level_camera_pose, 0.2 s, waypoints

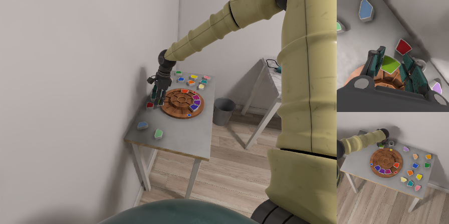R -62 531 647, -25 97 -9, -31 1 95, 48. Base. Camera 607, 0 70 71, 100 0 0
R485633412475597491469501595048 B500500500

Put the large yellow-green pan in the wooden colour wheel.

R491634416477597488455500589040
